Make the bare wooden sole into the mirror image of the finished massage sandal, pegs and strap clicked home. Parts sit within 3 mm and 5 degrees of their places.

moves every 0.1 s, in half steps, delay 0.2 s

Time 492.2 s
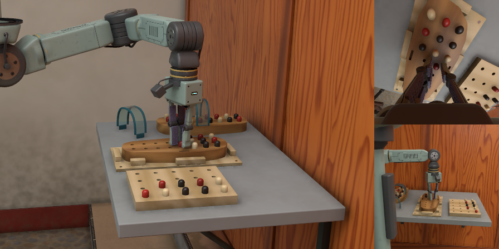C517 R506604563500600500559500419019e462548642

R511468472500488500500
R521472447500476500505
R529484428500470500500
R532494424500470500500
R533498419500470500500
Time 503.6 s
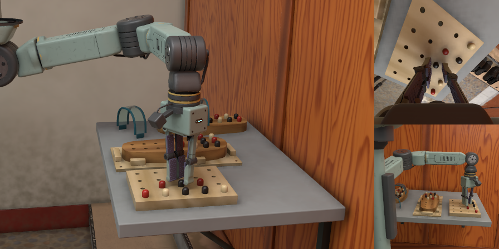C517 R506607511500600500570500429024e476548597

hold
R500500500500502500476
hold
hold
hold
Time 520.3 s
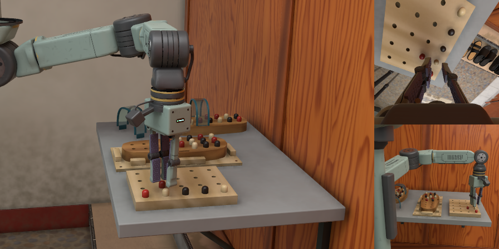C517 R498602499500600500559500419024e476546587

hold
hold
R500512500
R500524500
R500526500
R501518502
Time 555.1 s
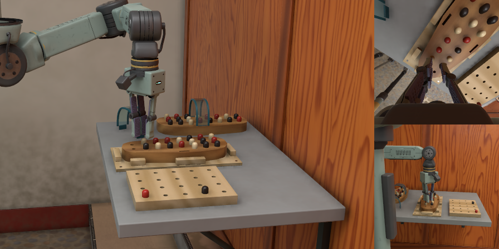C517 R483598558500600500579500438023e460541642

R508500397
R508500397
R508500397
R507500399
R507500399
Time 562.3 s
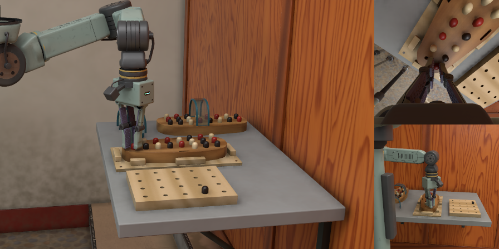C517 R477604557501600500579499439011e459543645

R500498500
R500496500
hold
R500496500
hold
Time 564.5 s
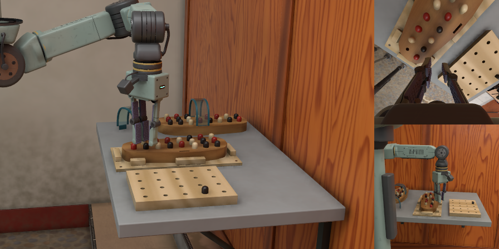C517 R489598542500600500580500440024e468540627

R560500420499498498500
R560502420499496498500
R560502420
R560502420498498499500
R558506423498498499500
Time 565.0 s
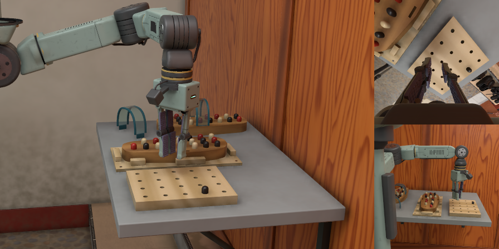C517 R505598520499600501582501442024e475543602

R548516438499496498500
R537524451
R522524472
R510518489
hold
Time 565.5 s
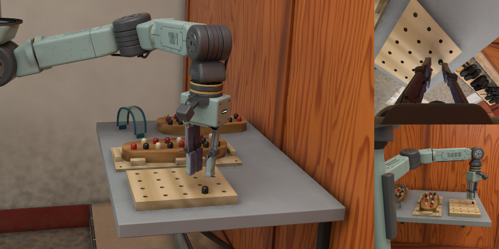C517 R517601504499600500583501444024e475547583

hold
hold
hold
hold
R500514500
R500526500
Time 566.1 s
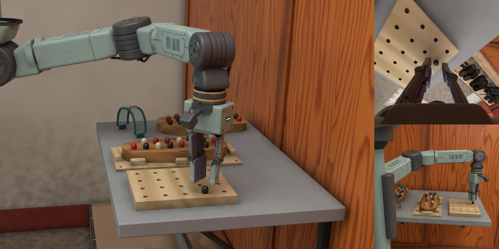C517 R518603503500600500583500444024e476548583

R501526502
R500516500
R500508500
hold
hold
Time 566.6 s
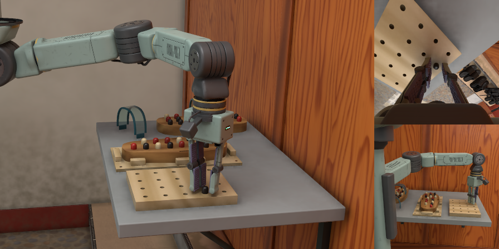C517 R518607503500600500583500444024e476550583

R500500500500500500476
hold
hold
hold
hold
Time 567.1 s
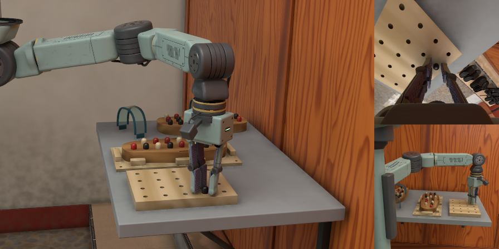C517 R518608503500600500583500444014e476550583

hold
hold
hold
R500498500
R500488500
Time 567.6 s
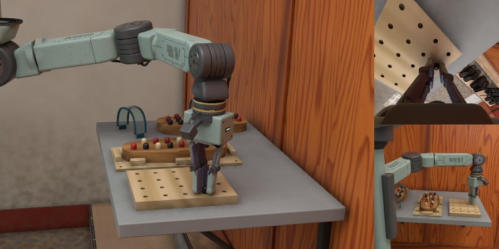C517 R518608503500600500583500444011e476550583

R498474501
R494458508
R488446518
R472450542
R455464567
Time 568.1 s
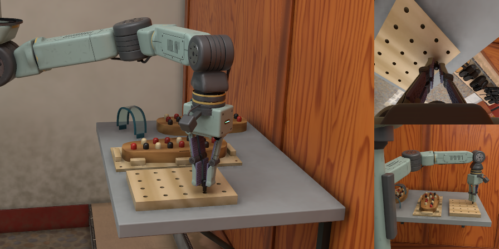C517 R517601504500600500583500444011e475546585

R446482580
R443494583
R443500583
R443500583
R443502583
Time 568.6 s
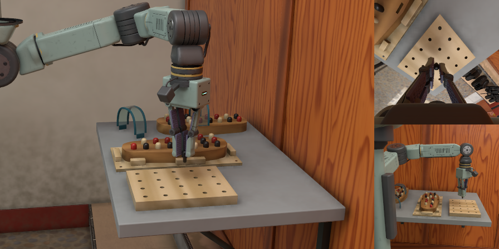C517 R504594523501600499583499444011e473540611

R443502583
R443502583
R443502583
R441502583
R444504581
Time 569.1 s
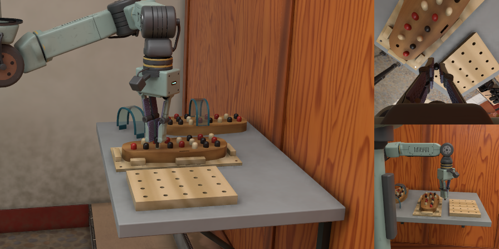C517 R489595545501600500583499444011e464539635

R452512570
R464518553
R479518530
R491514513
R499510502
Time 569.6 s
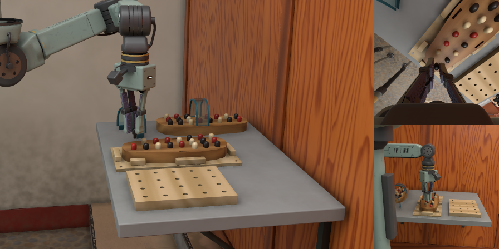C517 R476597563500600500583500444011e453541651

hold
hold
R500500500
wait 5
R500508500
R500514500
R500514500
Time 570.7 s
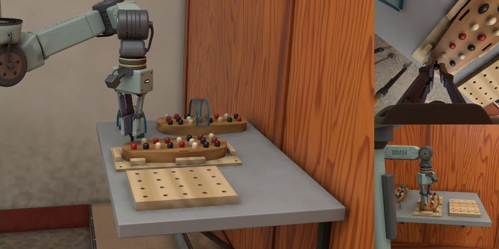C517 R476599564500600500583500444011e453541651

R500512500
R500518500
R500522500
R500526500
R500526500
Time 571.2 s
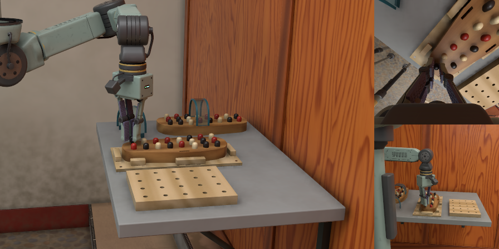C517 R476603564500600500583500444011e454543652

R500520500
R500518500
R500510500
R500500500
R500496500
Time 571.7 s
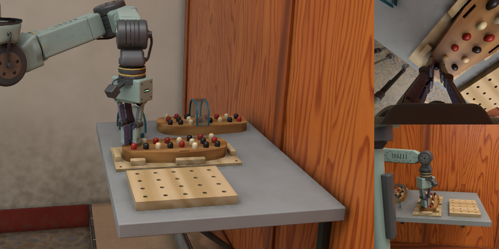C517 R476604564500600500583500444011e454544652

R500494500
hold
hold
hold
R500502500
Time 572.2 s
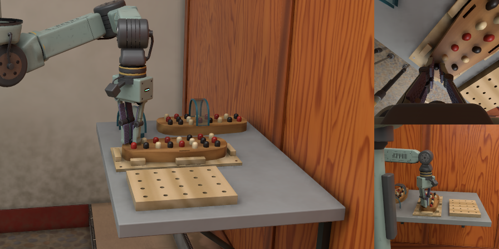C517 R476604564500600500583500444011e454543652

R500504500500500500510
R500504500500500500508
hold
hold
R500498500
R500486500
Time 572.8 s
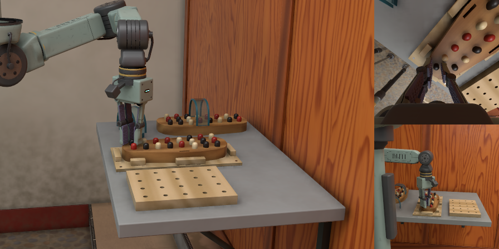C517 R476605564500600500583500444019e454544652

R499470502
R498454515500506500500
R498446532500512500540
R496456557500514500540
R492474574500514500540
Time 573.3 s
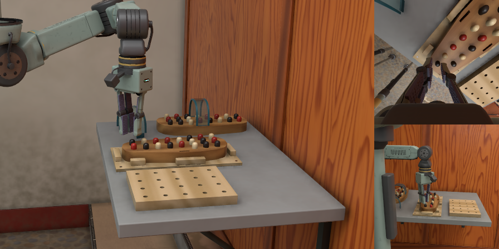C517 R475595567500600500580500441020e451541654

R491488585500514500540
R492496587500516500540
R492502587502516501540
R492502587502514501540e423502547
R492502587500514500540e416498542
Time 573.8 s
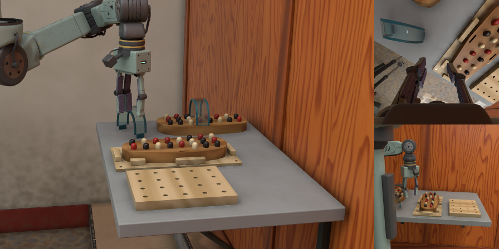C517 R473592589500600499571499430057e434547670

R489502585500514500540e421508537
R491508579502514499540e425500530
R494512564502514499536e439492518
R497512538501510502500e464500511
R500512516500506500500
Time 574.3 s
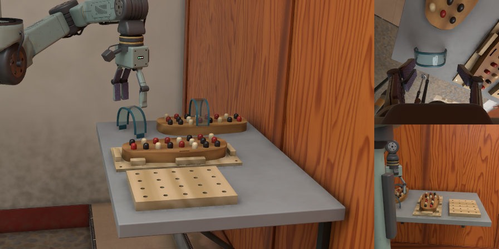C517 R471593610500600499561499421102e413546679

R501508504
hold
hold
R500500500
hold
hold
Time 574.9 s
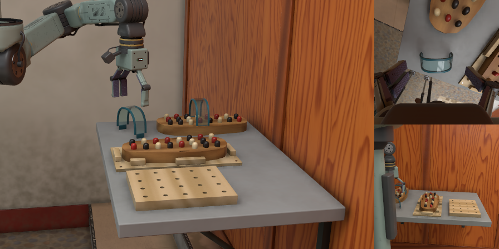C517 R471595613500600499559499419120e411548680

R500514500
R498528501
R498538499
R499542498
R500540500
R500530500
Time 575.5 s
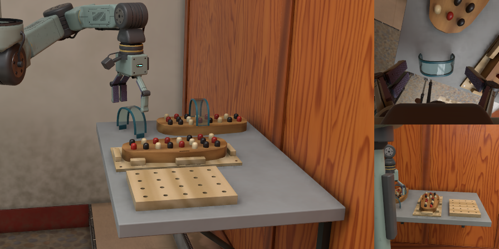C517 R471601613500600499559499419120e411551680

R500518500
R500508500
hold
hold
R500500500501500502460
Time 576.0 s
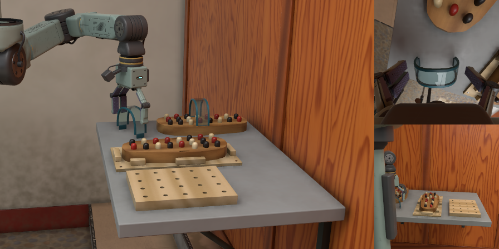C517 R471607613500600499559499419120e411553681

R500500500501500502460
R500500500500500500460
R500500500500500500460
R500500500500500500460
R500500500502500499460
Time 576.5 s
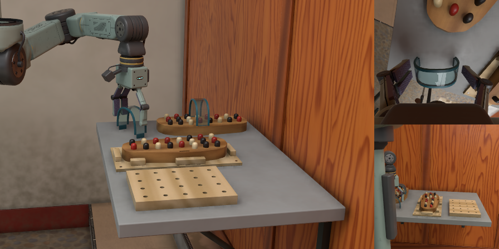C517 R471607613500600499559500419101e412553681

R500500500500500500490
R500500500500500500490
R500500500500500500490
hold
R500498500
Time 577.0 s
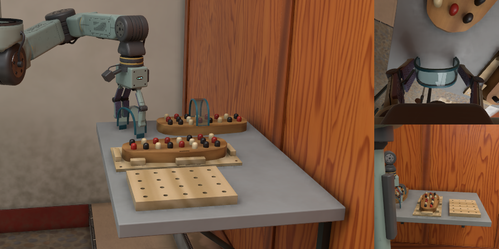C517 R471607612500600500559500419094e412553681

R500488500
R500474500500502500500
R501456498500506500500
R506442492500512500500
R522438472500514500500
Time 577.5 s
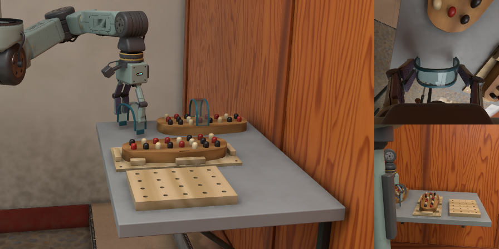C517 R471601612500600500557500418094e412551680

R540444446500516500500
R552466429500516500500
R558486421500516500500
R559498418500516500500
R561500416499516498500
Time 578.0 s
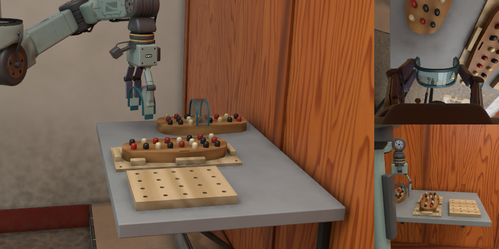C517 R481590598499600500545500411094e430543671

R559500418499514498500
R560500420498514499500
R558504421498514499500
R558508421499516498500
R545520441499516498500
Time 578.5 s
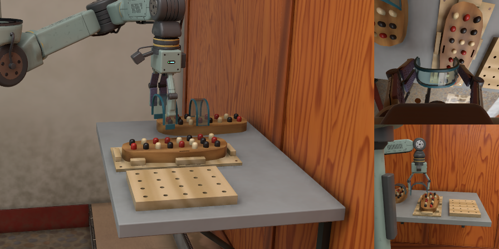C517 R497590576499600500532500405094e452542653

R531530459499514498500
R516528481499510498500
R504520493499506498500
R500510500
hold
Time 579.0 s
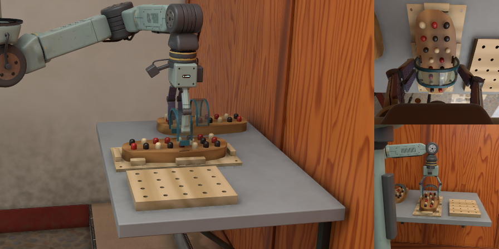C517 R505596566500600500521500402094e460545644

hold
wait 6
R501506502
R502510501498502501500
R502510501
R500508500
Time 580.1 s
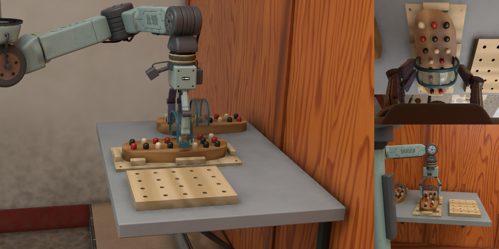C517 R505597567500600500521500402094e460546645

R500510500
R500512500
R500514500
R500518500
R500526500
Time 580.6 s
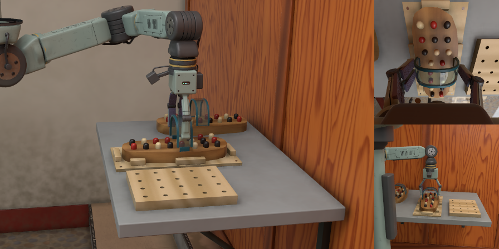C517 R505600567500600499520499402094e460547645

R500532500
R500536500
R500536500
hold
R500534500
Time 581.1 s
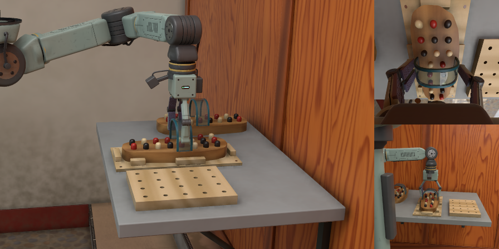C517 R505602566501600500520499402094e461548645

R500522500
R500510500
R500504500
R500500500
R500498500
R500496500
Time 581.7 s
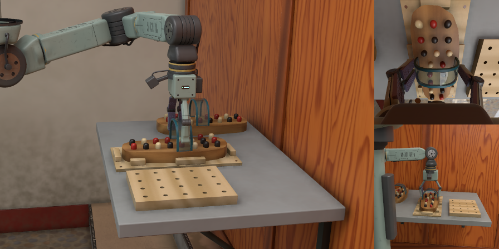C517 R505602566501600500520499402094e460548645

hold
R500496500
R500496500501500502500
hold
hold
hold
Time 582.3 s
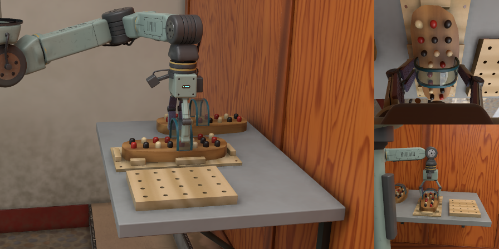C517 R505601567499600499520500402094e460548645

R500502500
R500506500500500500522
R500504500500500500500
R500502500
hold
hold
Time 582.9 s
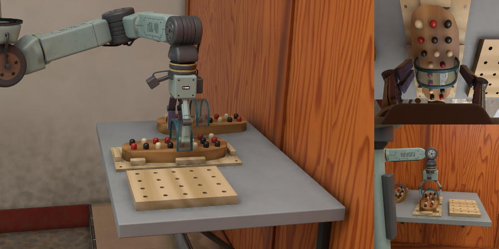C517 R505602566500600499520500402109e460548645

hold
R500498500
R500486500
R500472500
R500452500
R500434500
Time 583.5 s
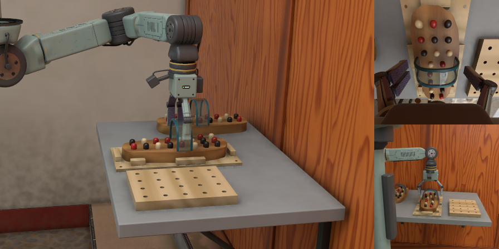C517 R505600567500600499521500402116e460546645

R496426501
R492426502
R479428506
R465434509
R450444513
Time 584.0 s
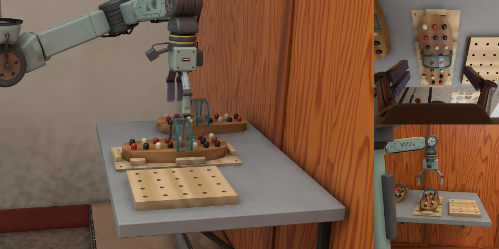C517 R504582567500600499521499402116e458537644

R442458515
R442470515
R450480513e473482522
R463488510
R477494506
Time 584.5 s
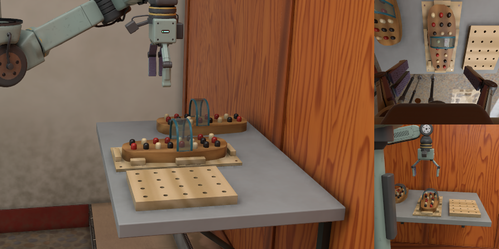C517 R490569570500600499520499402116e450531650

hold
hold
R499500498
hold
hold
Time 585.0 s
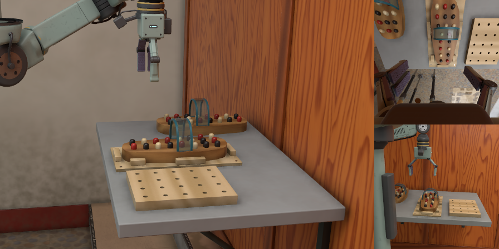C517 R486568572500600499521500402116e449531651

hold
hold
hold
hold
hold
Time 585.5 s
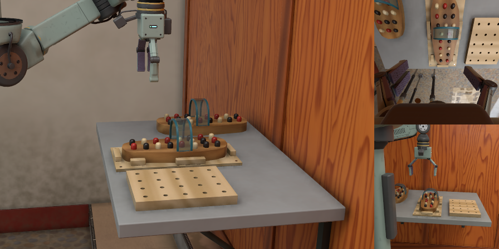C517 R485568571500600499520500402116e449531651

hold
hold
hold
hold
hold
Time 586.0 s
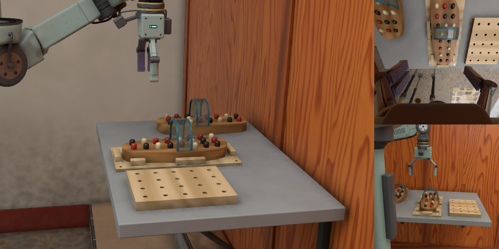C517 R485568571500600499520500402116e449531651

done
